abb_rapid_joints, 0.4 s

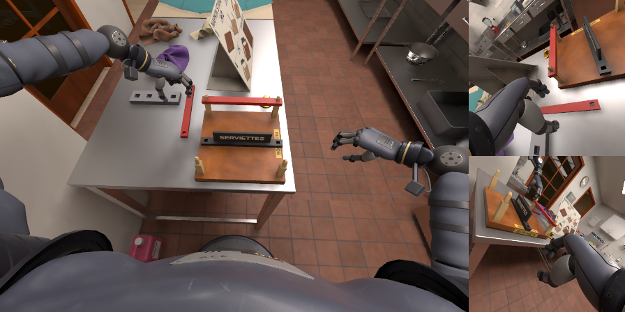R joints -7 36 18 110 88 -72 -55, 449 -298 72, 25 33 -91, 55 73 42, 34, tips 15 22 125, 24 71 126, 6 72 125, -10 40 66, -21 39 60. L joints 92 51 -107 79 122 -48 -49, 604 249 110, 0 0 -100, -46 89 0, 63, tips 15 -9 124, 23 -88 125, 7 -86 125, -10 -40 66, -22 -39 60. Torso joints 700. Base. Head 5 60. Camera 117 6 574, 50 4 -87, 9 -100 0
T_ROB_R: MoveAbsJ [-6.7,36.0,17.9,109.8,88.5,-71.6,-54.7], vmax, fine, tool0;
T_ROB_R: g_MoveTo 34.4;
T_ROB_R: Set_thumb [14.8,22.1,124.5];
T_ROB_R: Set_index [23.9,71.3,125.7];
T_ROB_R: Set_middle [6.4,71.6,125.0];
T_ROB_R: Set_ring [-10.0,40.2,65.9];
T_ROB_R: Set_little [-21.2,38.6,59.6];
T_ROB_L: MoveAbsJ [92.0,50.7,-106.6,78.6,122.4,-47.8,-49.3], vmax, fine, tool0;
T_ROB_L: g_MoveTo 63.0;
T_ROB_L: Set_thumb [14.9,-8.6,124.4];
T_ROB_L: Set_index [23.5,-87.5,125.1];
T_ROB_L: Set_middle [6.5,-85.8,125.0];
T_ROB_L: Set_ring [-10.1,-39.7,66.1];
T_ROB_L: Set_little [-21.7,-38.7,59.9];
Set_torso [699.7];
Set_base [0.0,0.0,0.0];
Set_head [5.0,60.0];

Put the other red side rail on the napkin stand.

T_ROB_R: Set_thumb [14.7,22.2,124.5];
T_ROB_R: Set_index [23.9,72.1,125.3];
T_ROB_R: Set_ring [-10.0,40.3,65.2];
T_ROB_R: Set_little [-21.0,38.7,59.6];
T_ROB_L: MoveAbsJ [86.9,42.7,-99.8,63.0,128.8,-61.8,-70.6], vmax, fine, tool0;
T_ROB_L: g_MoveTo 44.5;
T_ROB_L: Set_thumb [15.3,-20.1,123.9];
T_ROB_L: Set_index [23.5,-76.4,125.3];
T_ROB_L: Set_middle [6.5,-75.8,125.1];
T_ROB_L: Set_ring [-10.1,-40.2,65.1];
T_ROB_L: Set_little [-20.7,-39.2,58.4];
Set_head [5.1,60.0];
